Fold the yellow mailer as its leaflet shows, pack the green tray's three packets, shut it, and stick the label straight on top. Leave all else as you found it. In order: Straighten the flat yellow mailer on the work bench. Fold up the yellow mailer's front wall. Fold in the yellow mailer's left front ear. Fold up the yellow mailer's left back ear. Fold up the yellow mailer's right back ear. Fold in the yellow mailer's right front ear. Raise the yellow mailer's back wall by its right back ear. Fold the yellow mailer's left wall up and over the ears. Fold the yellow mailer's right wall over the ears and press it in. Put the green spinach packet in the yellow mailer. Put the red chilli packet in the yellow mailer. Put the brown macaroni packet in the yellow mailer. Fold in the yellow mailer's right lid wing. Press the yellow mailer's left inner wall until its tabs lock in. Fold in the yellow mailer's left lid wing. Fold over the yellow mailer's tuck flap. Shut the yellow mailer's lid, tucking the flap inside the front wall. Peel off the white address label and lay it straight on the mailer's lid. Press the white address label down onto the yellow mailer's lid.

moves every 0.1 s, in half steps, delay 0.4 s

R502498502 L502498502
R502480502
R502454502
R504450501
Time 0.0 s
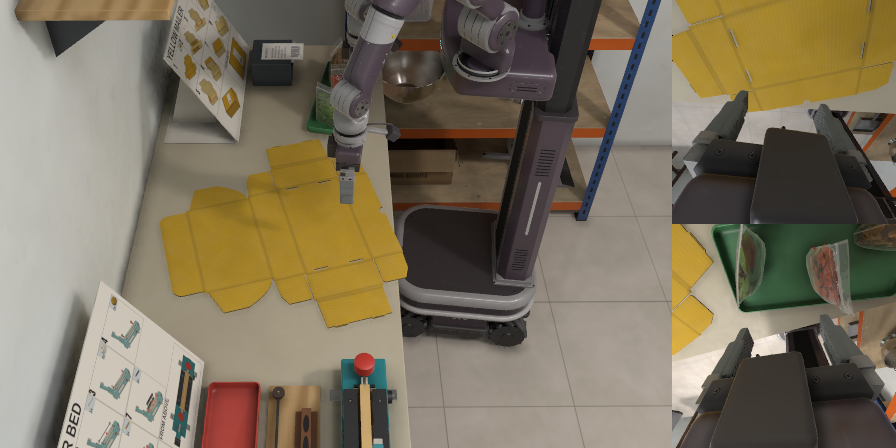C547 R517809661501600501512499599094e543689678 L508796556500600500512500599094e539682582

hold
R502494502
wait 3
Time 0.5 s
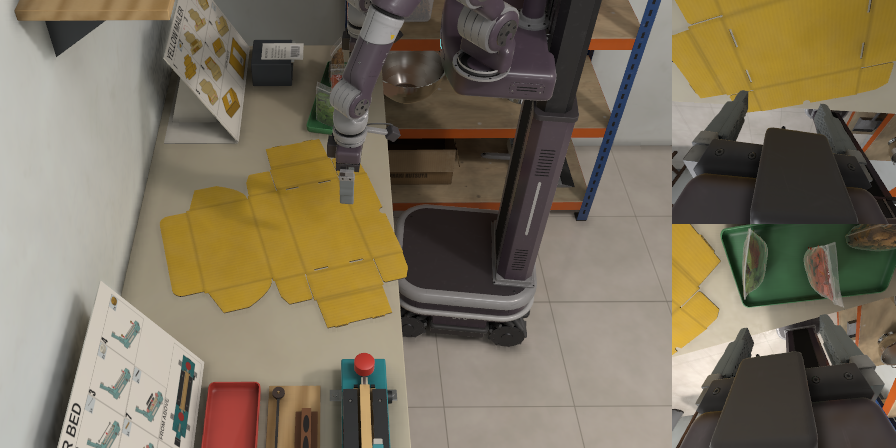C547 R517802661501600500512500599094e546684680 L508796556500600500512500599094e539682582

R504498503
R506496503
hold
hold
hold
B499503501
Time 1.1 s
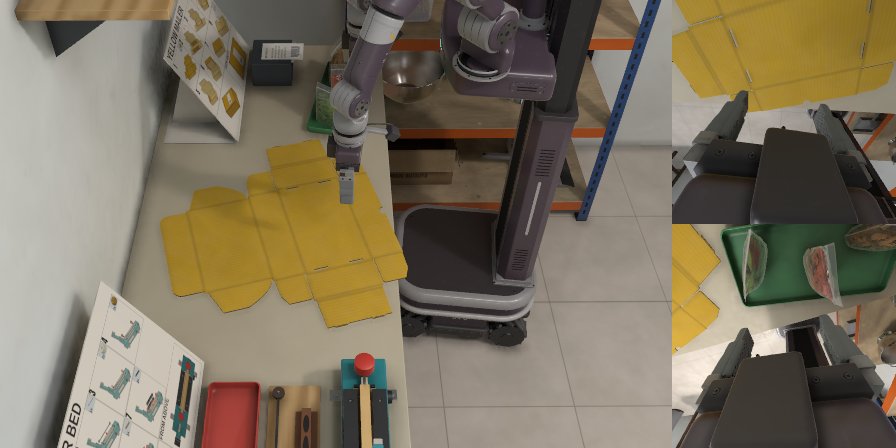C547 R517802661501600501512499599094e546684680 L508796556500600500512500599094e539682582

B497509502
B494518504
B492528506
B489538508
B486545509
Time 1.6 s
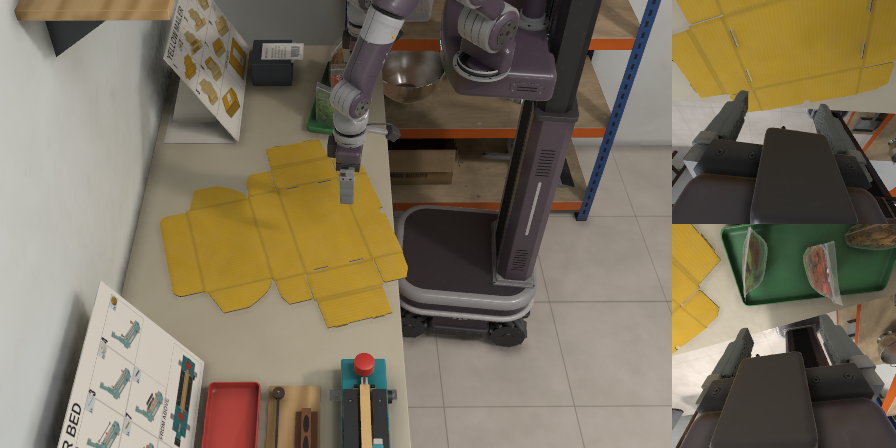C547 R517801660501600500512499599094e547684680 L508796555500600500512500599094e540682582

B484551511
B482557512
B481562513
B480565514
B480566515
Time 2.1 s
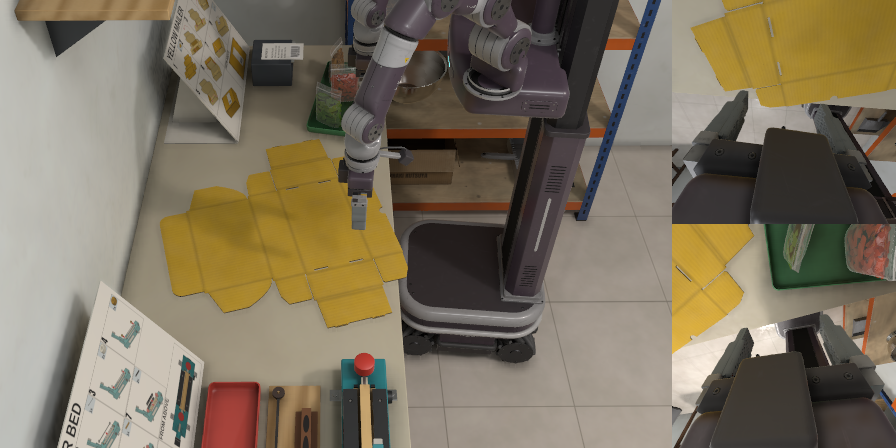C547 R521801639501600501509499600094e549684662 L514796534500600500509500600094e544682564

L502498500 B480566514
B480565514
B481561513
B482556512
B484551511
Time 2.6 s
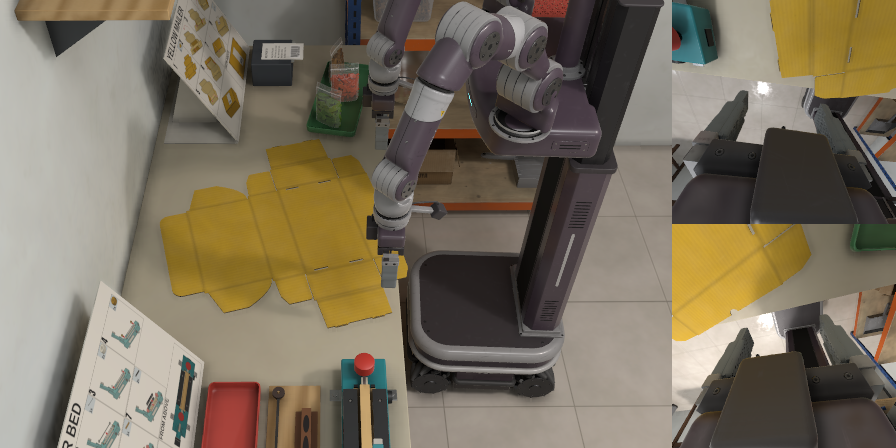C547 R529801601501600501504499600094e556684627 L527796495500600500504500600094e556682528

B486544510
B489536508
B492528506
B495519504
B497509502
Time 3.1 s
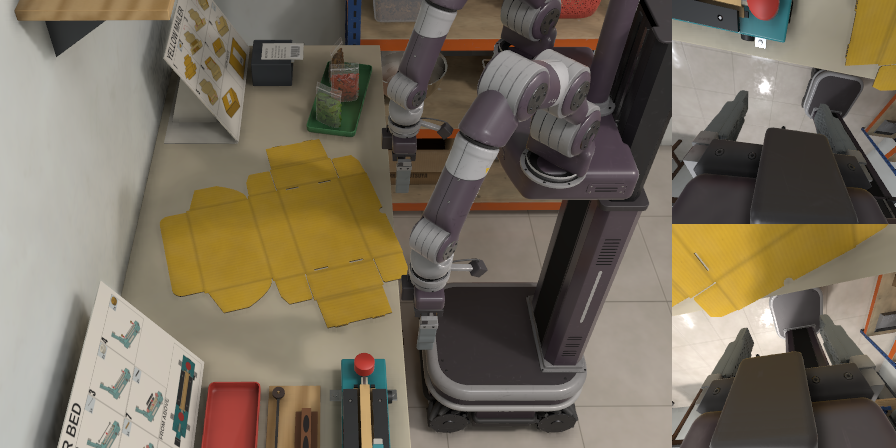C547 R538801567501600501500499600094e564684593 L541796461500600500500500600094e568682495

hold
hold
hold
hold
hold
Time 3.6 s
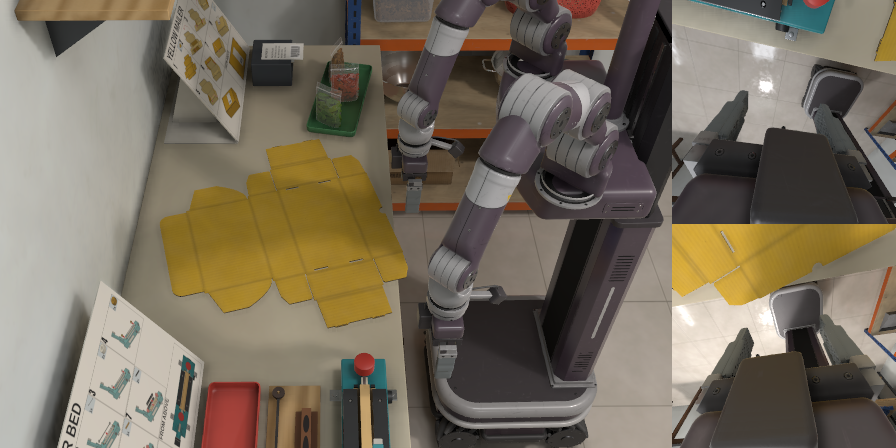C547 R541801555501600501498499600094e567684579 L546796449500600500498500600094e574682481

hold
hold
hold
R473506530500496500487 L489504533500516500490
R442512558500492500473 L474512561500532500479
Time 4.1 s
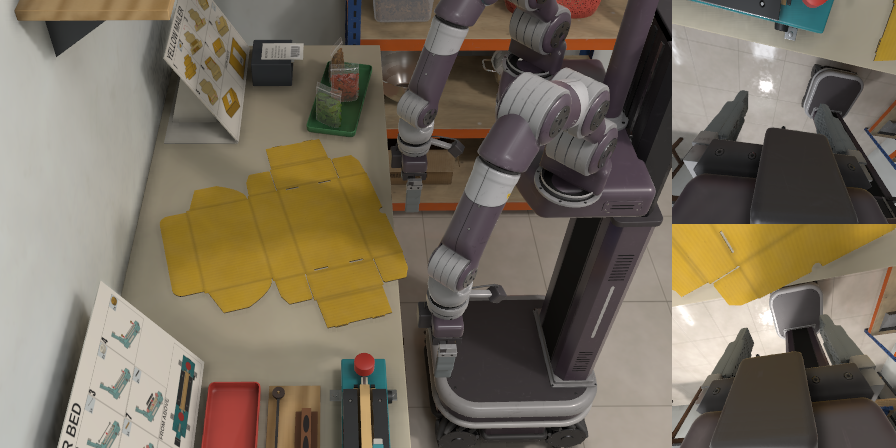C547 R541801555501600501498499600094e567684578 L546796449500600500498500600094e574682480

R426516573500490500500 L466514578500538500500
R425518575500490502487 L463512579500538500490
R428516574500490502500 L468512576500540500500
R430516572502490502487 L470514574502540502490
R430516574502490502500 L468514574502538502500
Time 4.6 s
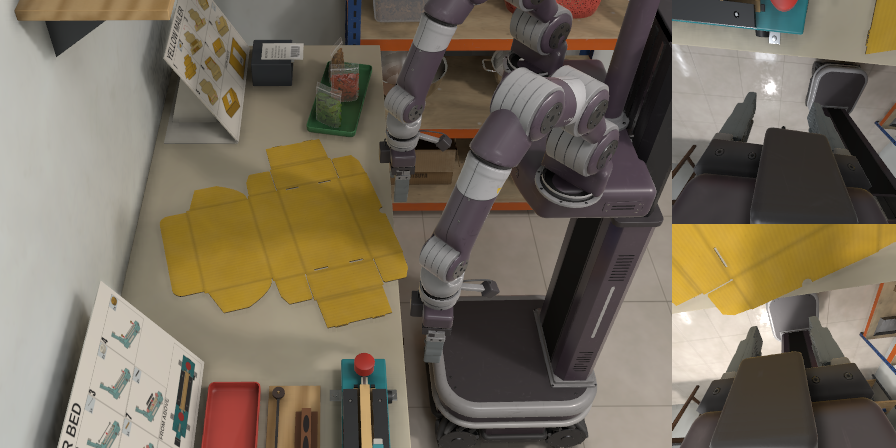C547 R534803562501600501494500600067e563685582 L543798457500600500513500599073e571682483

R428516574502488502487 L466514578502538500490
R428516574500488502500 L466512578500540500500
R428516574500490502487 L466512578500540500490
R428518574502490502500 L468514578502540502500
R428520574502490502492 L468514576502540502489
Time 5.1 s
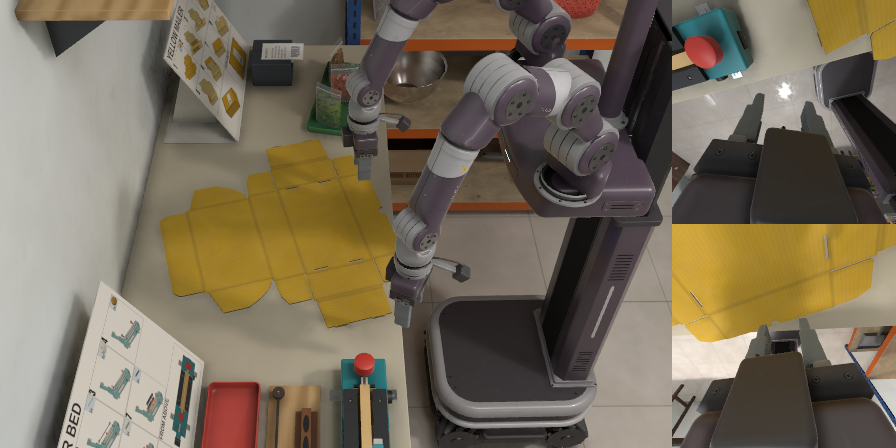C547 R515808581501600500485500599029e551692593 L533802477500600500546500589043e564683493

R433532568502490502500 L466514574502538500500
R440548561500492502495 L466514576502538500490
R456570546500494502500 L466518578502540500500
R473582528502496502500 L466522576502540502494
R488564514 L467540572502538502500
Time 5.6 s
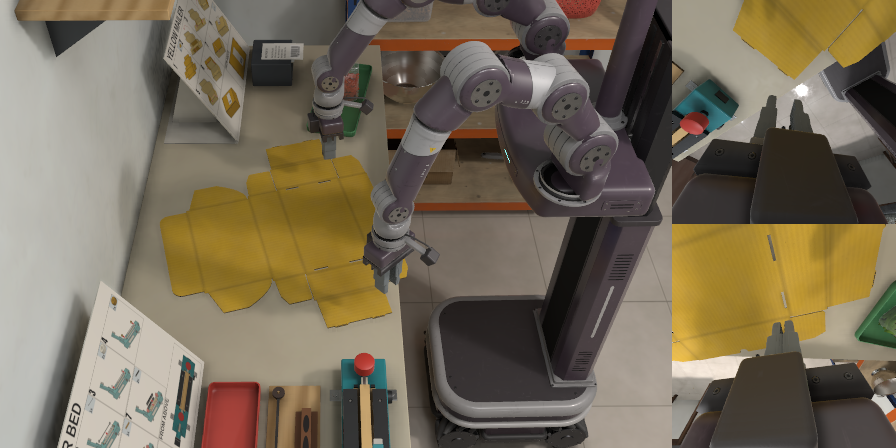C547 R495813600501600500476501597004e541702605 L524806497500600499574500567022e556686505

R497538504 L469560566502534500495
R502522500 L478582549502526500500
R502520498 L487592530502516502500
R502518498 L496570514
R502514498 L499540504
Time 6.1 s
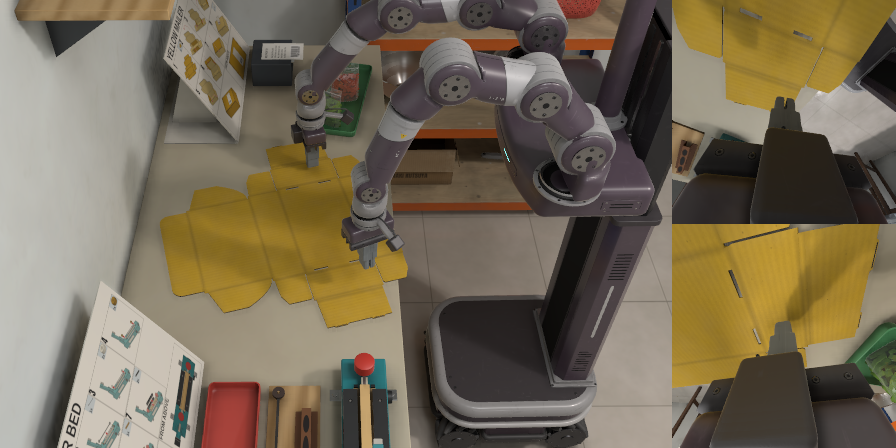C547 R487830608501600500472500596000e534720612 L515814516500600500593500538000e548693517

R502508500 L502522500500500502500
L502520500
L498518500
L498514500
hold
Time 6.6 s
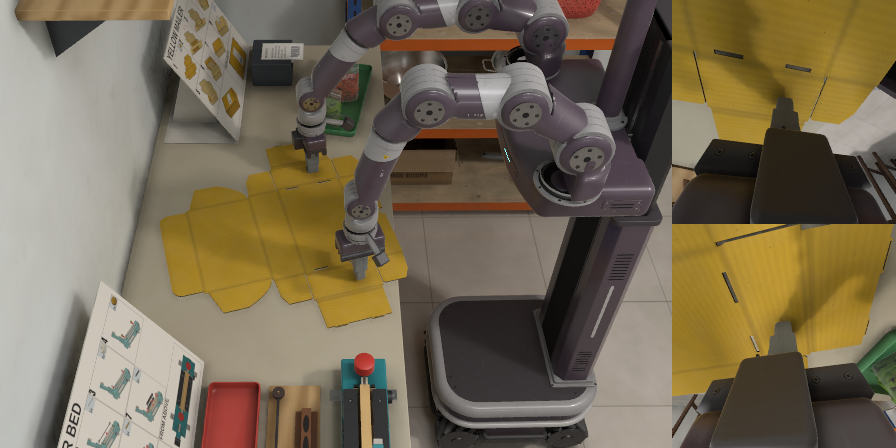C547 R487834608500600500472500596000e533724611 L513831522500600500596500528000e541709522

L498512500
hold
hold
R508506499500502500500 L500508498500502500500
R512506498 L503504496500504500500
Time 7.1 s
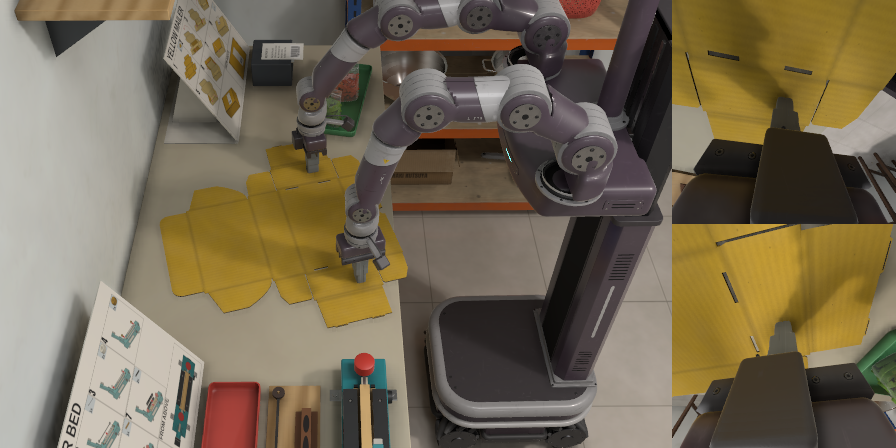C547 R487834608500600500472500596000e533725611 L513833522500600500596500528000e540712522

R523506495500506500500 L504504490500506502500
R532506491498508498500 L505504483500508502500
R543506484498510498500 L506504477500510500500
R547506481500512498500 L506504473500510500500
R550506479500512498500 L507504469500512500500
R552508478500514498500 L507504469500514500500
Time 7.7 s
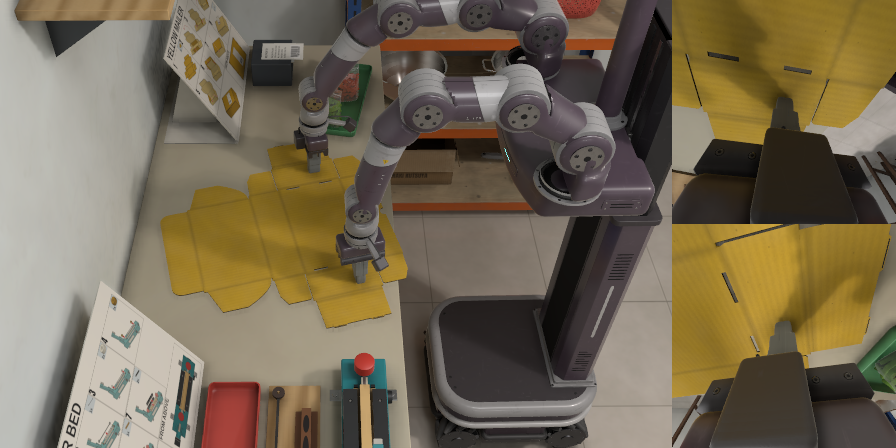C547 R489834608499600500475500597000e533723611 L513833521500600500597500525000e540712522

R550508477500514498500 L505504470500514500500
R550508477500514498500 L504504472500512500500
R550508477498512498500 L504504472498512500500
R550508477498512498500 L504504472500514500500
R550508475500514498500 L502504472500514500500
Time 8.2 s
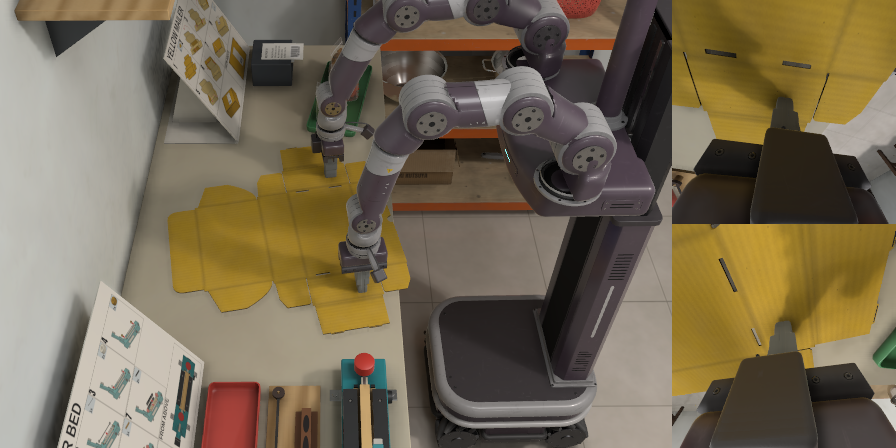C547 R499834603499600500486500599000e536717608 L514833514500600501599500514000e540711517

R550508475500514498500 L502504474500512500500
R542508480498510498500 L503504478500510500500
R533506485498508498500 L502502484500508500500
R522500491 L502496490
R511492494500502500517 L504486499
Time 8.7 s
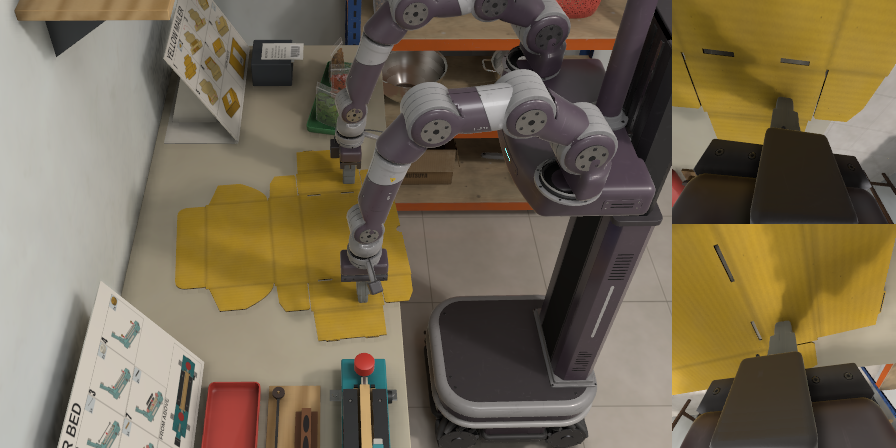C547 R511834597500600500497500600000e539713603 L514833507500600500600500502000e541712512

R495470481500500500500 L518464515
R479454464500498500535 L537450532500498500500
R468464444500496500500 L557464549500496500500
R460486433500494500529 L569490561
R455500428498494500500 L575504566500496498500
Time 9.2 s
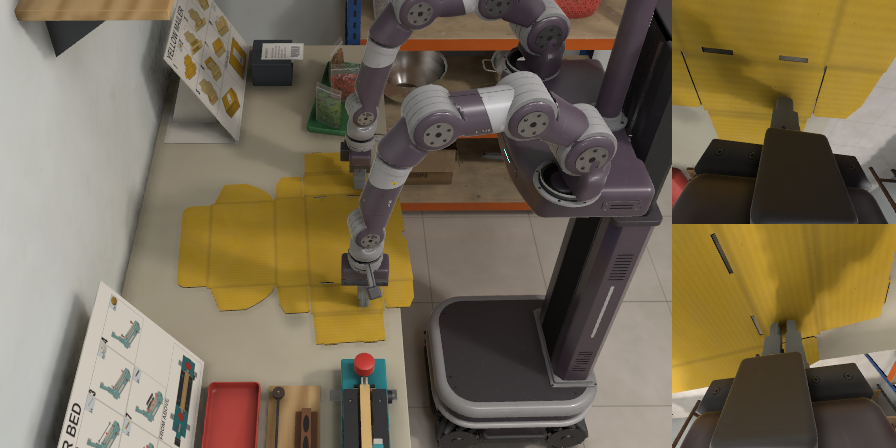C547 R515833594500600500502500600017e541711600 L515832505500600500600500498000e541711510

R455504428498494500521 L575506566500496498500
R460516433500494500500 L577506567500496500500
R468528444500496502500 L577506567500496500500
R483532469498498502500 L577506567500494500500
R494526489 L569504563
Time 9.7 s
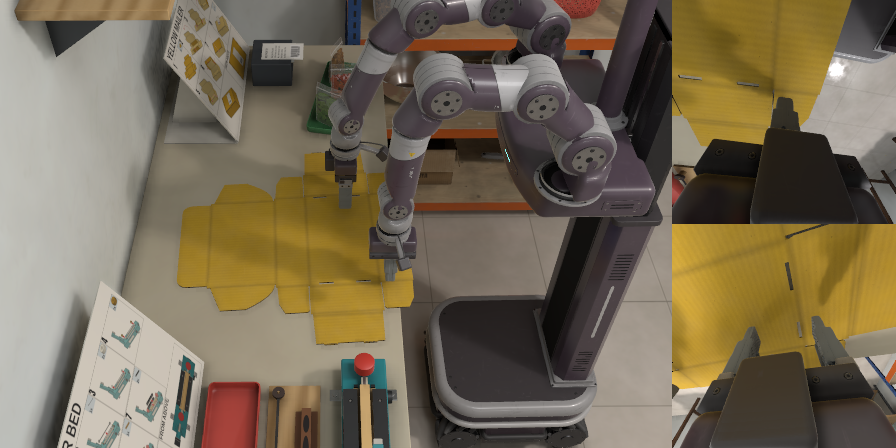C547 R505828578501600500498500600088e542711593 L530827519500600500600500501000e546701518

R500520500 L544502541
R502516502 L520500515
R502516502
hold
hold
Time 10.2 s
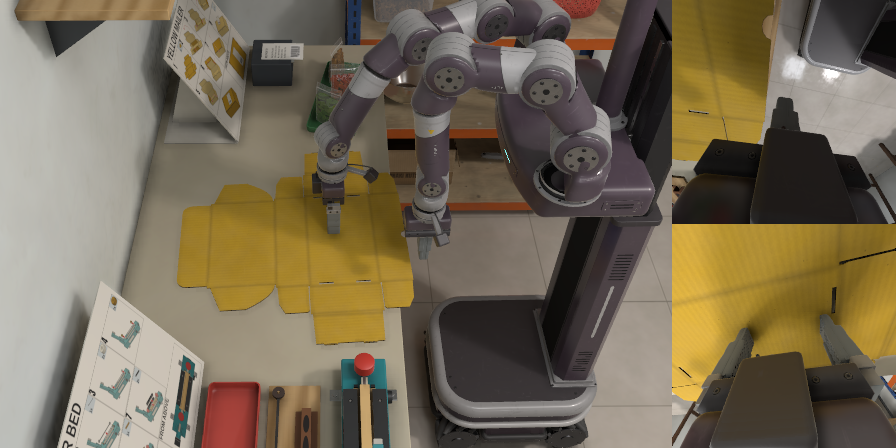C547 R499834569501600500496500600094e540722586 L549828535499600500600501504000e551701534

hold
hold
hold
L491510505500498500500
L485520508
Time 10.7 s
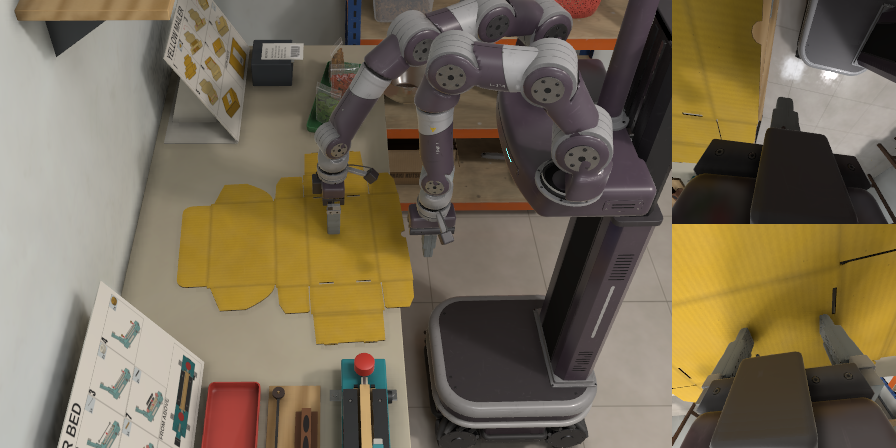C547 R499834569500600500496500600093e540723586 L550829536500600500600500504000e552702536

L483526507500498500500
L485524506500498500500
L485524506
L485524508500498500500
L479516505
L478504501
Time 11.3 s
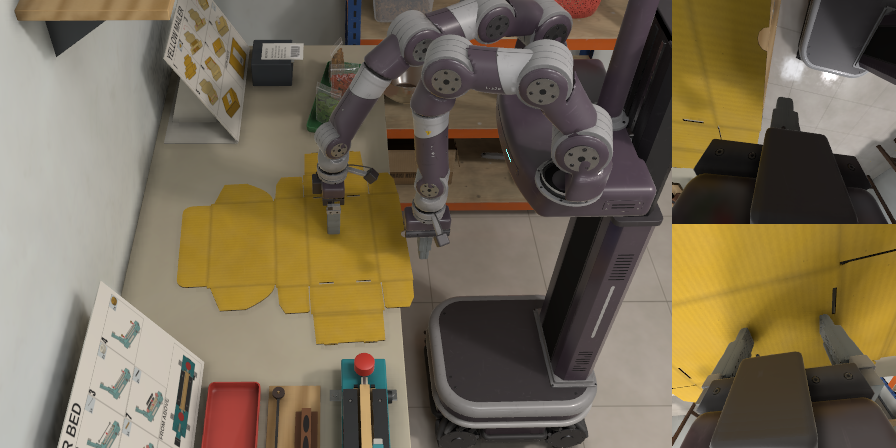C547 R499834569500600500496500600094e540723586 L548832537500600500600500506000e550705537

L486494500
L494488501
L492478501
L490470500
L486464500
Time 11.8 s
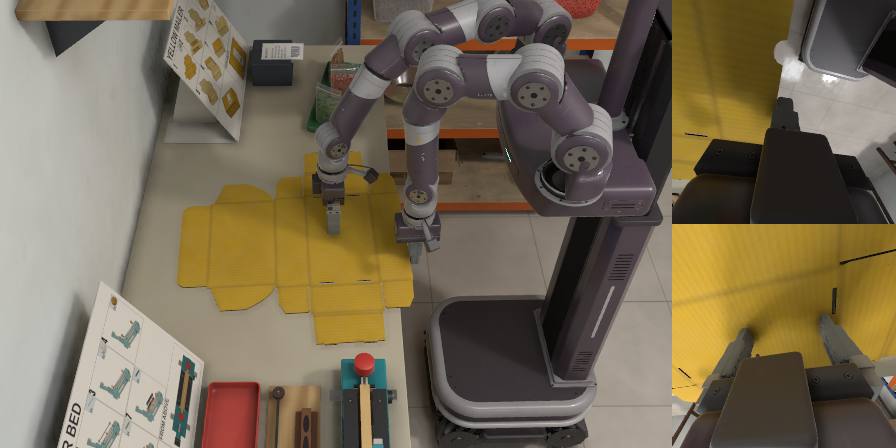C547 R499834569500600500496500600094e540723586 L543837538500600500600500507000e548710537

L482460501
L476458500
L469460501
L464462500
L459466502
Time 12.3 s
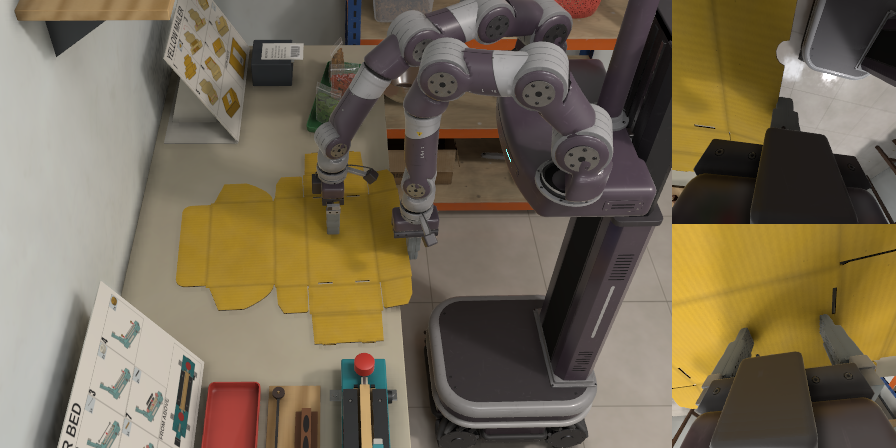C547 R499834568500600500496500600094e540723586 L542832538501600500600499507000e549705536

L453472501
L449478500
L443486499
L441494501
L447502500
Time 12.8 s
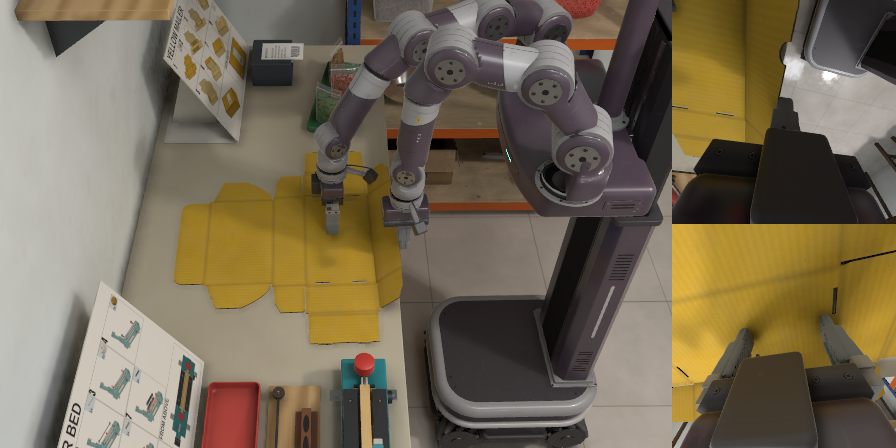C547 R499834568500600500496500600094e540723586 L536822537501600500600499507000e551697534

L456508499
L458518497
L456526497
L462534496
L472536498
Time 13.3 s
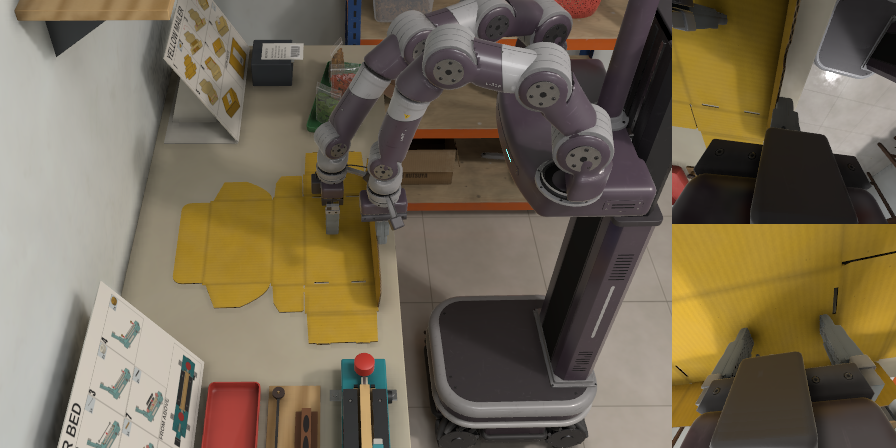C547 R499834569500600500496500600094e540723586 L524819537501600500600499507000e549697533

L482536497
L490534498
L494530499
hold
L510504500
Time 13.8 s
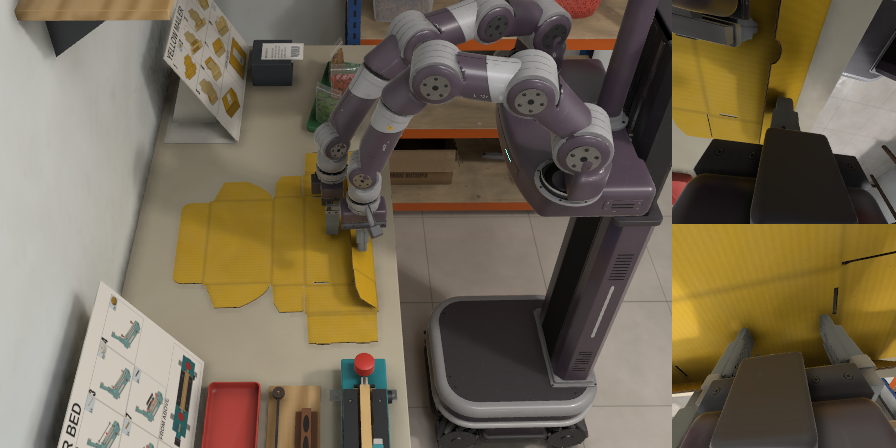C547 R499834569500600500496500600094e540723586 L513825536500600500600500507000e544705532

L526480500
L548466501
L566460502
L569474497
L563494488
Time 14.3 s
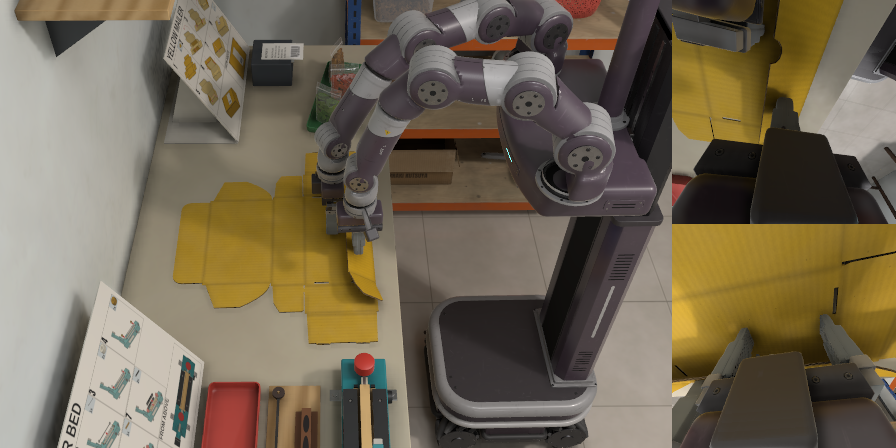C547 R499834569499600500496500600094e540723586 L512826536499600500600501507000e543706532

L560504481
L556504480
L536502487
L517500497
hold
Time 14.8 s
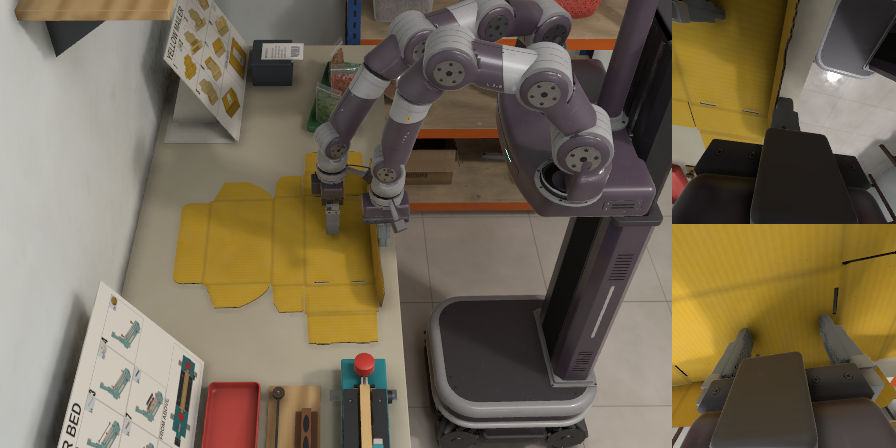C547 R499834569500600500496500600094e540723586 L527820535499600500600501507000e550697532

hold
L507510469500502500500
L514520435
L517526418500502500500
L515528417
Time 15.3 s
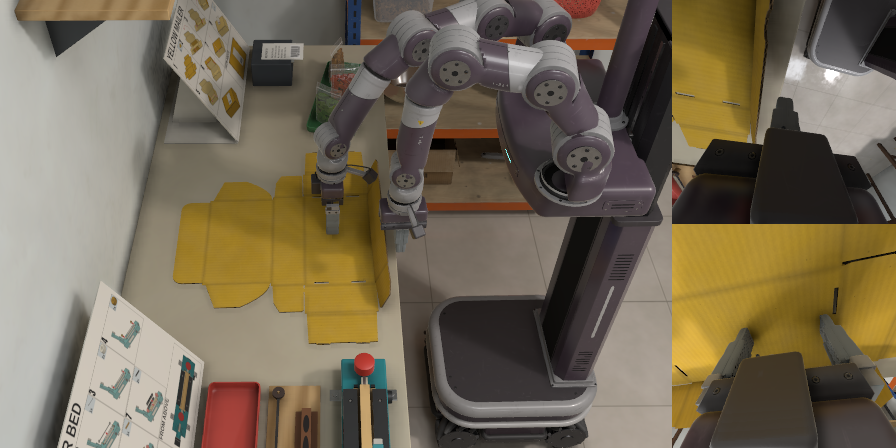C547 R499834569500600500496500600094e540723586 L534820532500600500600500507000e552695530

L504534422500496500500
L489538429500488500500
L462526456500482500500
L440510483498480500500
L428500493498476502500
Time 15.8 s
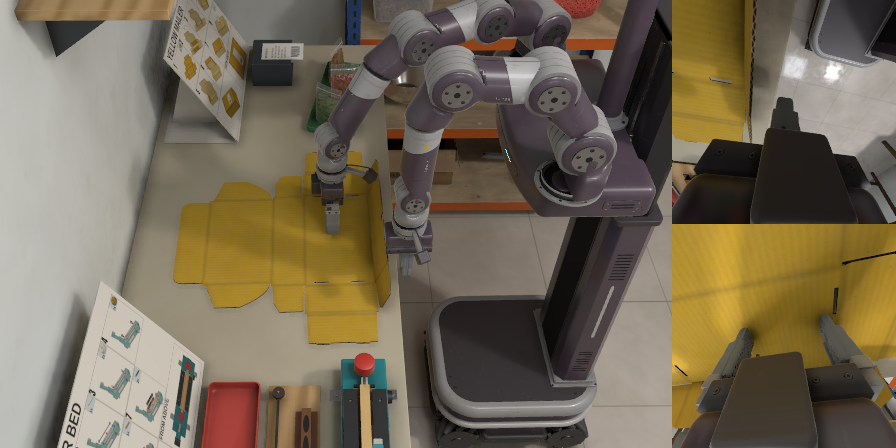C547 R499834569500600500496500600094e540723586 L537825517500600500600500505000e550699518

L428498495498472502500
L433498512500470500500
L438498533500468500500
L450498549500468502500
L465500557500468502500
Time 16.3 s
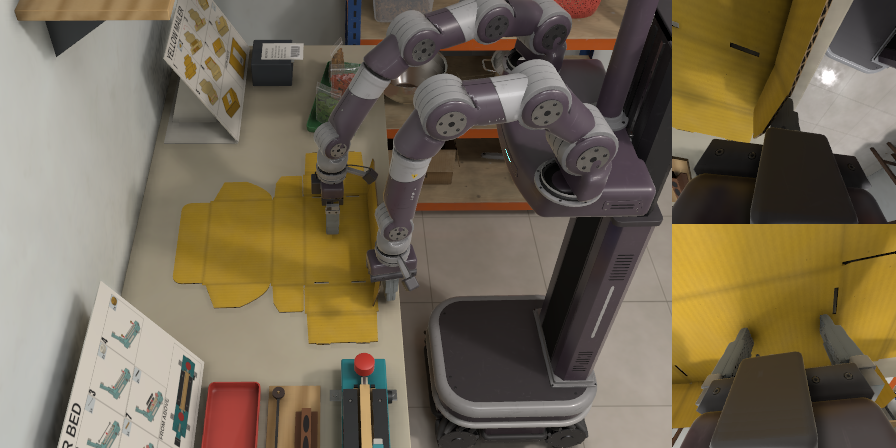C547 R499834569500600500496500600094e540723586 L526831507500600500598500521000e546707511

L484498564500470502500
L505500570500470500500
L518500566500470500500
L522500554500468500500
L521498536500468500500
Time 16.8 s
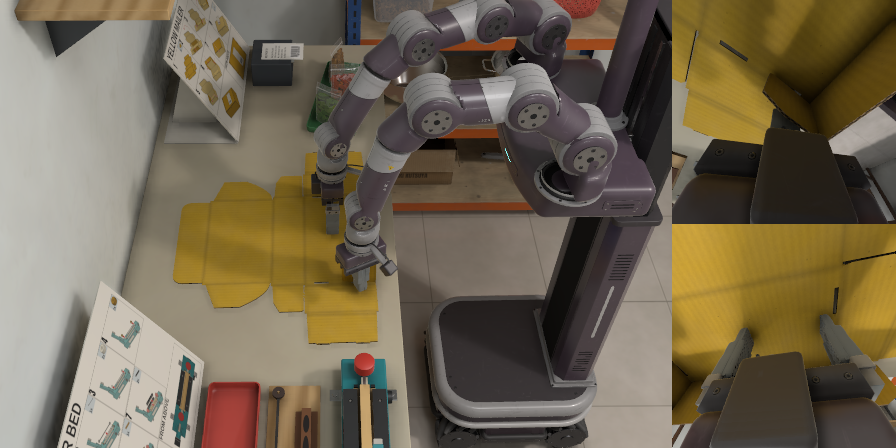C547 R499834568500600500495500600094e540723586 L512831515500600500588500548000e542710518

L517498521502470500500
L511500508502470500500
L500500498500470498500
L486500475500468498500
L471500451500468500500
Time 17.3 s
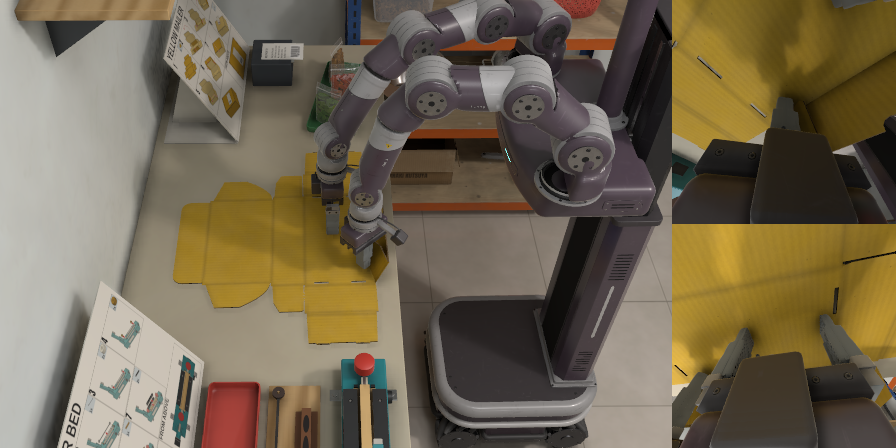C547 R499834568500600500495500600094e540723586 L515831530499600499571501570000e543709529

L465496438500468500500
L463490438500466502500
L455488440500464502500
L444486443500464502500
L436484443499462504500
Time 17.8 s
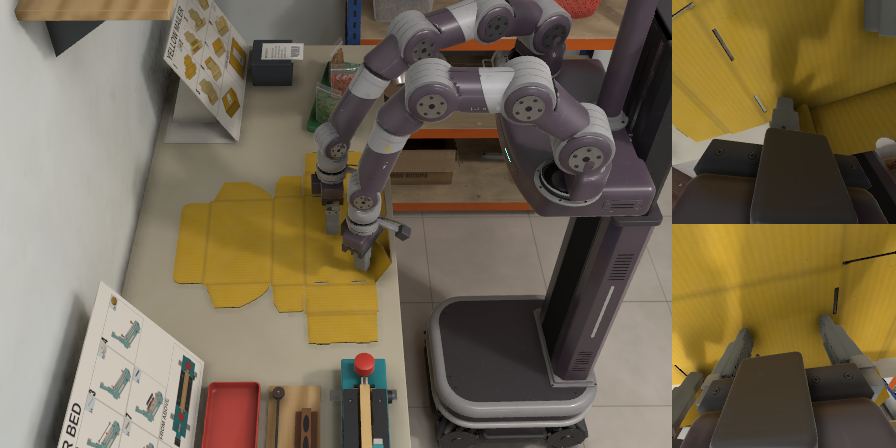C547 R499834568500600500495500600094e540723586 L513831526500600500549500587000e542710525

L432486443499464504500
L424492442499468504500
L420502445499472504500
L415518450497480504500e473580476
L420532457498490502500e475600478
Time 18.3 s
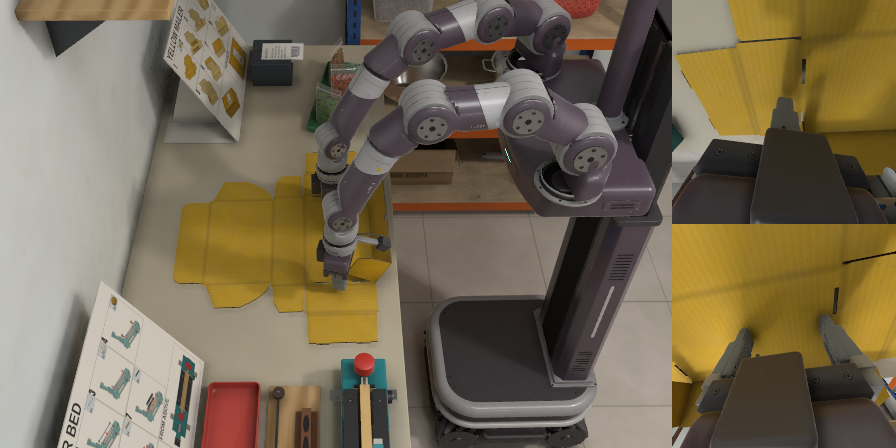C547 R499834568500600500495500600094e540723586 L500828510499600501518500598000e540713515

L449532476
L483524493
L498514502
L502512502
L500506502
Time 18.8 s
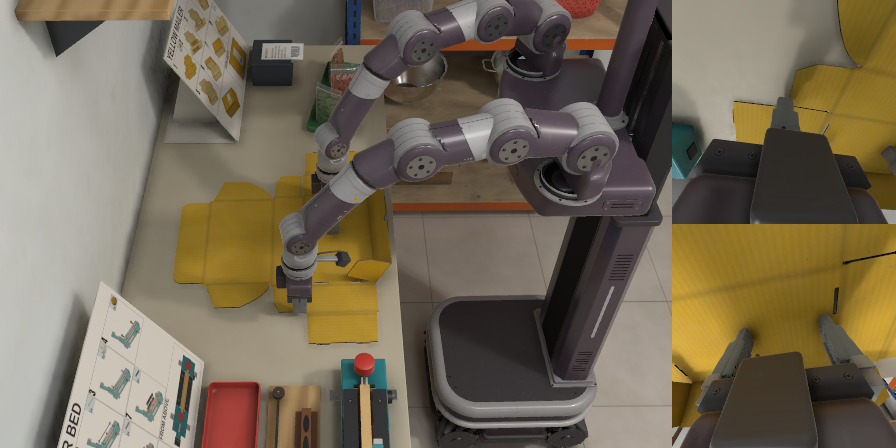C547 R499834568500600500495500600094e540723586 L479830496498600500496500600000e534730507

hold
hold
L496502510
L495500517
L495498519
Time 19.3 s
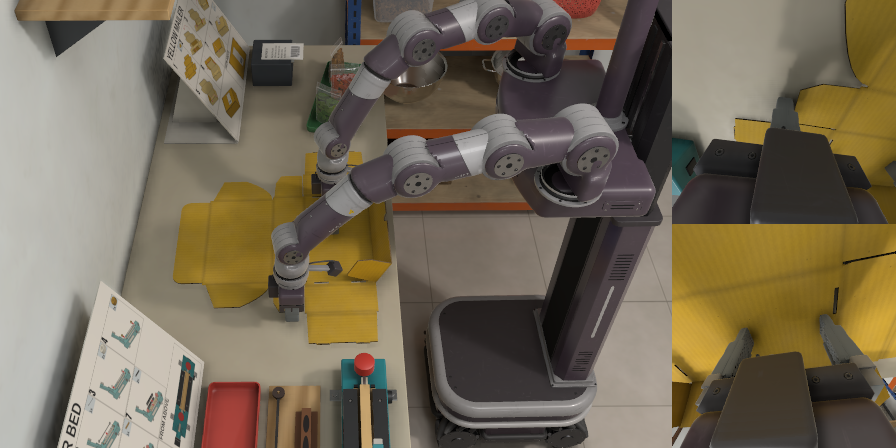C547 R499834568500600500495500600094e540723586 L477834495497600500496500600000e534737507

L498494514
L498482510
L500470512
L501460516
L501456522
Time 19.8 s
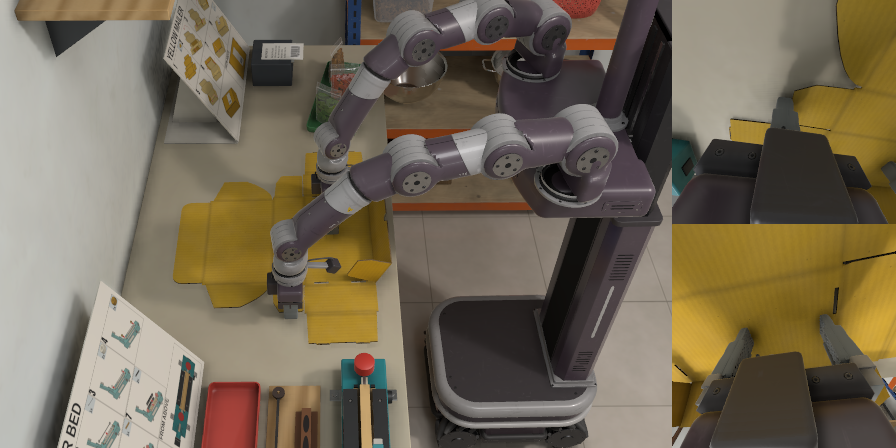C547 R499834569500600500495500600094e540723586 L476834497497600499496501600000e534737508

L502456529
L501460535
L500466540
L499474546
L499494559
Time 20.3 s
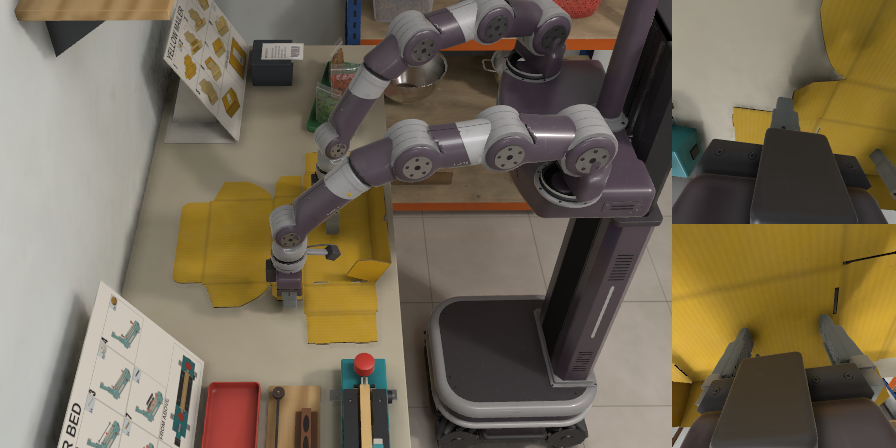C547 R499834569500600500496500600094e540723586 L476825499496600499496501600000e534729509

L499514571
L499520573
L498520566
L499528559
L499540546
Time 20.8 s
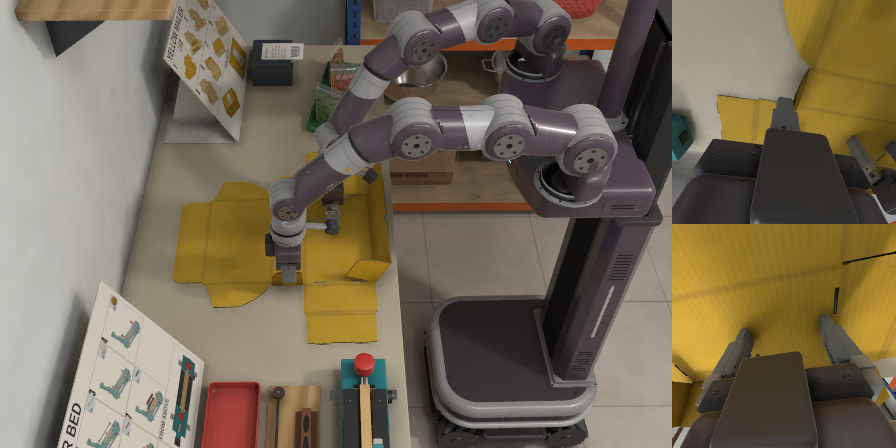C547 R499834569500600500496500600094e540723586 L475819511497600499496501600000e534722515

L501544533
L501540518
L500532510
L500514502
L502472488
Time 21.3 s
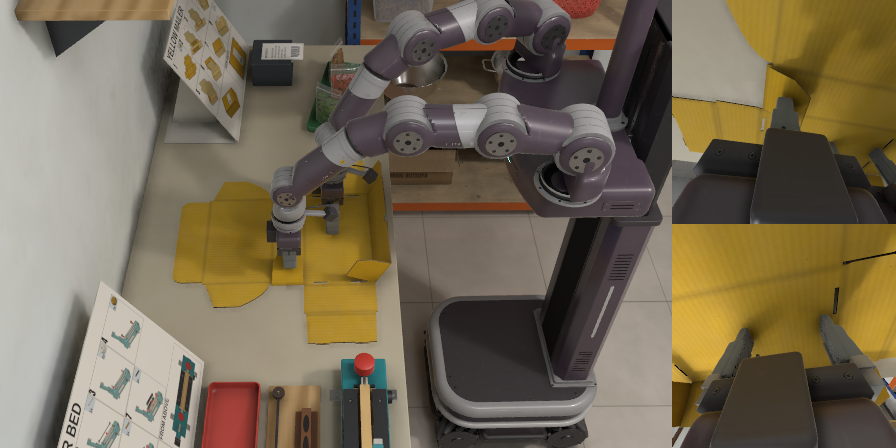C547 R499834569500600500496500600094e540723586 L475827526497600499496501600000e533728524

L508434477500502500511
L529416484500508500500
L555426500500518498518
L565448512500528498500
L563468514499532496516
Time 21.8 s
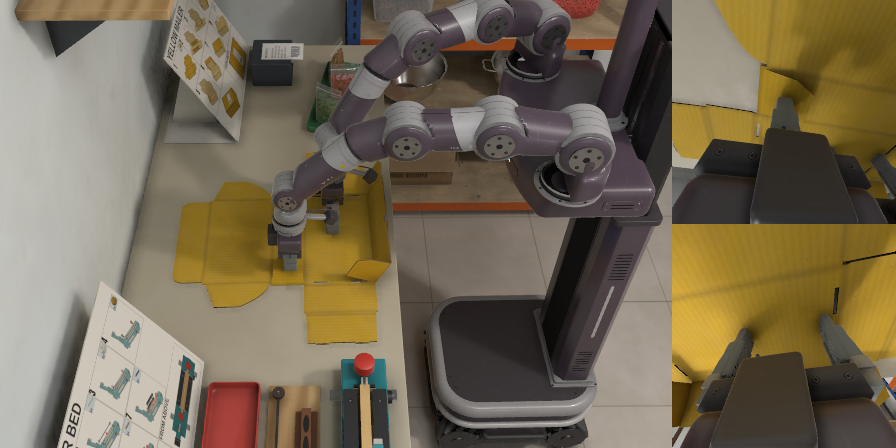C547 R499834569500600500496500600094e540723586 L475828526497600500496500600000e533732525

L561480512499536496500
L561482512499536496515
L563486514501536496500
L567488514501536496513
L571492515501538496500
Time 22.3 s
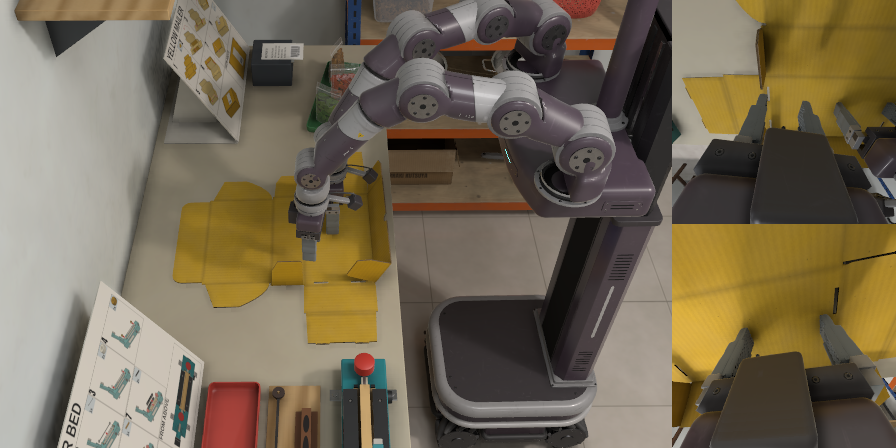C547 R499834569500600500496500600094e540723586 L488814527497600500517501598045e538709525

L574494518498536498511
L578498518498536498500
L580500519500536498510
L582500519500536498500
L578508518500534498500
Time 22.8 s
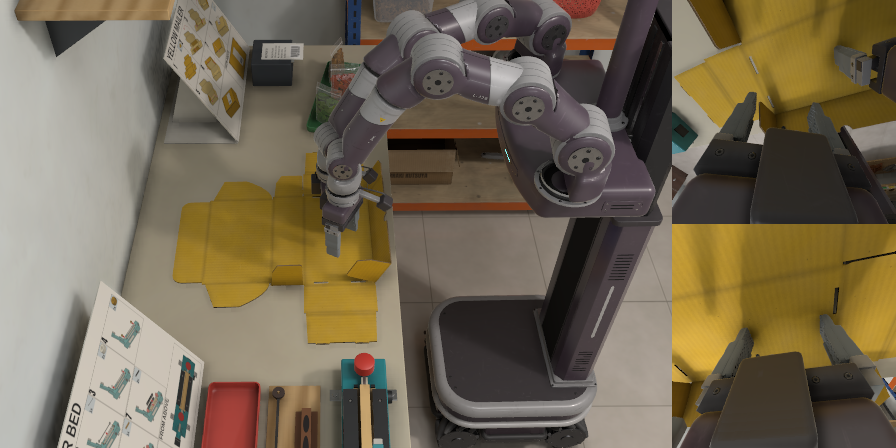C547 R499834569500600500496500600094e540723586 L505812530499600500549500587084e544698527

L551546510500522498500
L516584502
L488584500
L470562499
L450536498
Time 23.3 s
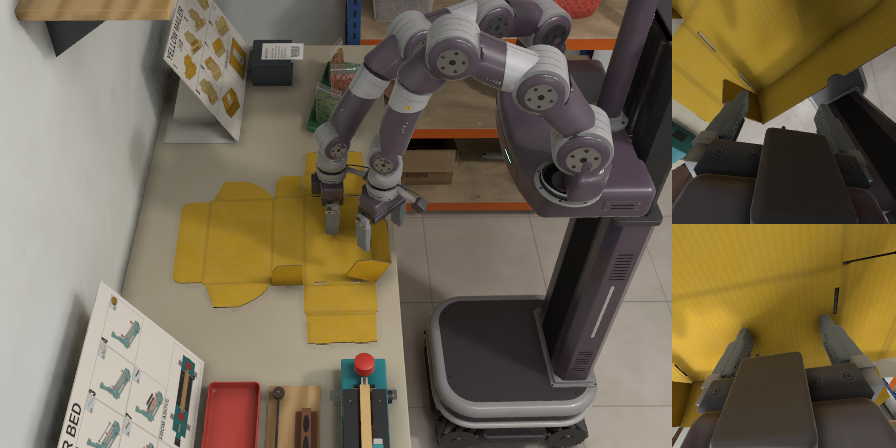C547 R499834569500600500496500600094e540723586 L525813535499600500573501568094e550691531

L438520498
L454520499
R508514503 L480522499
R508506503 L498520500
R505494507500500500476 L500518500
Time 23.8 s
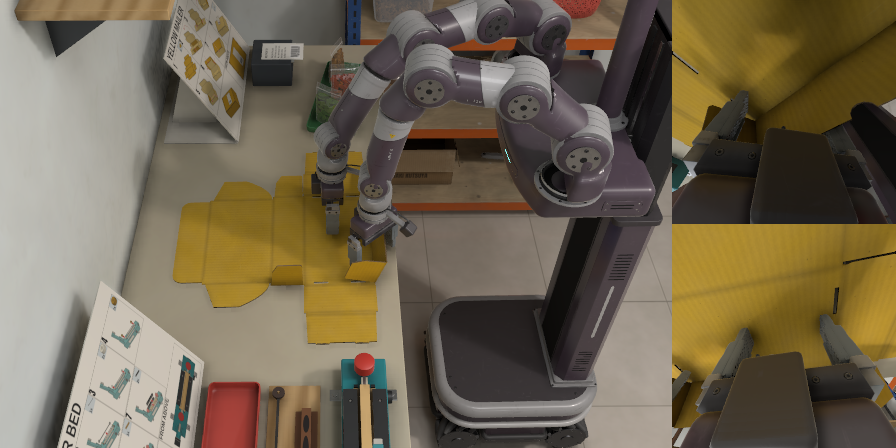C547 R499834569500600500496500600094e540723586 L518830535501600500574499567094e542706532

R495466521 L500518500
R476440539498500502471 L502520500
R458454562 L504520501
R445482580500500502480 L504520501
R440498588
